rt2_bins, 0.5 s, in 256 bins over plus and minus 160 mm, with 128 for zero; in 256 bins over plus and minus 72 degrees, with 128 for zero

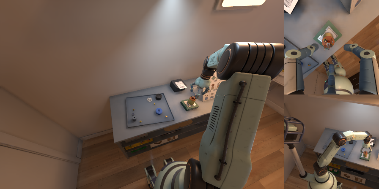R 396 -370 973, -9 -4 -100, -96 -25 9, 76, tips 0 -47 146, 39 22 146, -39 23 146. Base. Camera 48 187 1515, 64 -20 -74, -30 -95 0

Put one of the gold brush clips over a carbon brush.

0 130 135 128 128 128 137 154 128 138 121 119 123 120 137 123 120 128 128 128
